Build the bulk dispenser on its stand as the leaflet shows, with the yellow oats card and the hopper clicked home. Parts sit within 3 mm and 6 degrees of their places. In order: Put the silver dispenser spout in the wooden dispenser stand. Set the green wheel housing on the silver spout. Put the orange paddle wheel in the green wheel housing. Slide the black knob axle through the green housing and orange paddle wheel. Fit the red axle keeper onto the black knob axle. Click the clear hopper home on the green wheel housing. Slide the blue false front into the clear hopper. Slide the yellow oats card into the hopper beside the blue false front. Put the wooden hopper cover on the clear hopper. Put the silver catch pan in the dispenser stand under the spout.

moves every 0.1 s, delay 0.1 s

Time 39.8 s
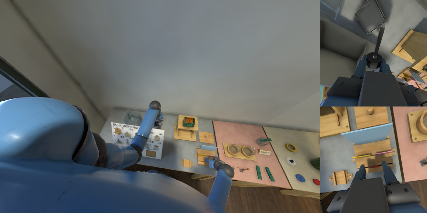C552 R596732293506590542599500486050e543655210 L496702351505599490599496516039e461653284

L548504476497507501500
L548503476497507500500
L547502475498507500500
L547501474498507500500
L547499474497507500500
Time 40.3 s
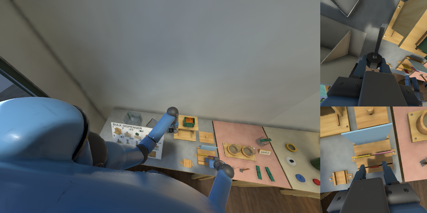C552 R596732293506590542599500486050e543655210 L522704337501599486600499502039e470652284

L547497473497507500500
L546495473498507501500
L544493474497506501500
L540492476497505500500
L528494488498504499500
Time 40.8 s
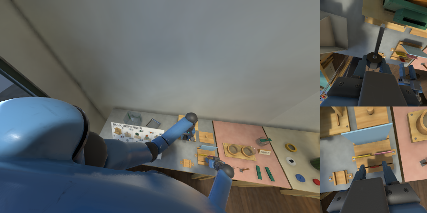C552 R596732293506590542599500486050e543655210 L547702323497598481599501489039e483647286

L515496500
L505498503
L500499502500500500500
hold
hold
